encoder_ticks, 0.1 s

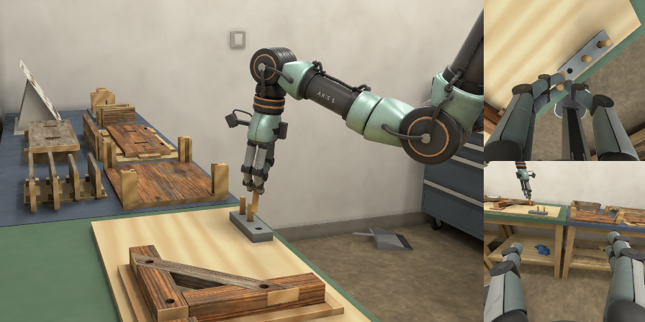R joints -16 49 64 -32 74 141, 406 -418 996, 58 80 -16, 81 -56 14, 126, tips 0 -75 146, 12 74 147, -12 74 147. L joints 17 -5 94 -6 -104 97, 529 206 985, 12 1 -99, 13 -99 1, 1, tips 0 7 146, 12 -10 147, -12 -12 147. Torso joints 877. Base. Camera -32 1158 1304, 52 -82 -24, -84 -53 1
1861,2603,2775,1680,2893,3651,126,0,-75,146,12,74,147,-12,74,147,2244,1986,3122,1981,860,3152,1,0,7,146,12,-10,147,-12,-12,147,877,0,0,2048

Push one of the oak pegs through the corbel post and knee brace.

1860,2603,2776,1680,2892,3651,126,0,-75,146,12,74,147,-12,74,147,2146,2045,3266,2024,918,3150,0,0,3,144,12,-7,146,-12,-7,145,877,0,0,2048
